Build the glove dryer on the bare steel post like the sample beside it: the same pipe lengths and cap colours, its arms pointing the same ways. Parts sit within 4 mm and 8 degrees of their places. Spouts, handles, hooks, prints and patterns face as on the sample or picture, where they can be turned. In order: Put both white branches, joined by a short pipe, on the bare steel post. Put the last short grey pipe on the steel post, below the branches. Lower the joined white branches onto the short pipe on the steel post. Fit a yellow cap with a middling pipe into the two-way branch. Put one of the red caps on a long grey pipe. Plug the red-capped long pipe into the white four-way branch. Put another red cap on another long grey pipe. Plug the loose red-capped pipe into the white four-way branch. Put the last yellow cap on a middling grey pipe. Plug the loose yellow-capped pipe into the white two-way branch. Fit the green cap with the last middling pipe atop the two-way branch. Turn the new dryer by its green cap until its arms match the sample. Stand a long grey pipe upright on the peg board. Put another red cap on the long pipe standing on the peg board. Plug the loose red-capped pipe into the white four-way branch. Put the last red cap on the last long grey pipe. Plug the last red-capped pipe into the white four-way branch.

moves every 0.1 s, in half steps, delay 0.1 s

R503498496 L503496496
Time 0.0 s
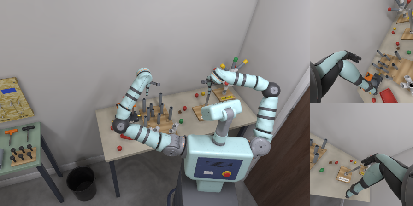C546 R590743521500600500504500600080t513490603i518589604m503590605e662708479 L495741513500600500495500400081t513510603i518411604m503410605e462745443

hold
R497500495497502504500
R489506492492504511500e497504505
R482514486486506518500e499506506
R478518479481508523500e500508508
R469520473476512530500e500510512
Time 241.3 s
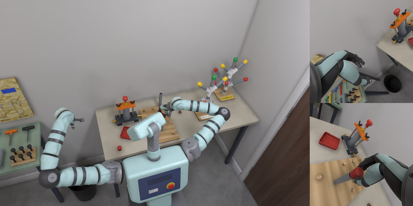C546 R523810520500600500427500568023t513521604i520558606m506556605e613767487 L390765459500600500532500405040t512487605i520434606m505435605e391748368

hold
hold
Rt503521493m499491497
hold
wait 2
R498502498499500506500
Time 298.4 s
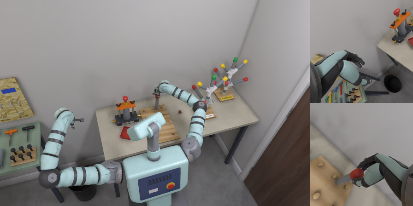C546 R514814572500600500470500595027t513518605i520558605m505557606e582776507 L390765459500600500532500405040t512487605i520434606m505435605e391748368

Rt502522494i499492498m500493497
Rm500491497
Ri499489497m500489496
hold
hold
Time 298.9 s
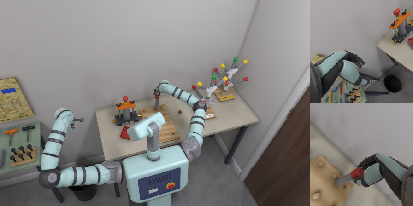C546 R514814572500600500470500595023t513522604i520558605m505558605e582776507 L390765459500600500532500405040t512487605i520434606m505435605e391748368

Rt502519494
R503498496502500500500
R503498495
R502500492504500501500
R502502492504500501500
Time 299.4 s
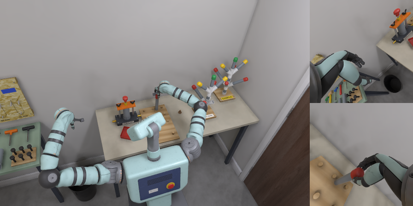C546 R514814572500600501470499595023t513522604i521558605m506558605e583776507 L390765459500600500532500405040t512487605i520434606m505435605e391748368

R503502495
R503502496502500500500
hold
hold
Rt502522493i498488497m499489496
R502504500t504532486i497483494m499483493
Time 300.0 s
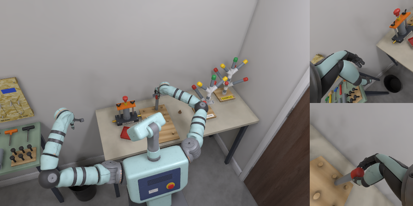C546 R514814571499600503470497595023t513522604i521558605m506558605e584776506 L390765459500600500532500405040t512487605i520434606m505435605e391748368

R502508500t504534484i497482493m499482492
R502512498t504535484i497481493m499482492
R502516498
R502518500
R502518500
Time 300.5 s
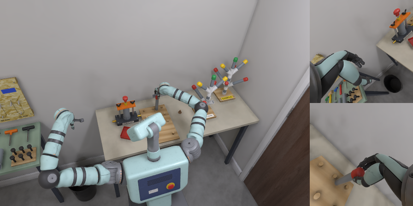C546 R514815571499600503470497595021t513523604i520557605m504557605e584777506 L390765459500600500532500405040t512487605i520434606m505435605e391748368

hold
hold
hold
R504510499t505535483i497480493m501481492
R504514499t505536482
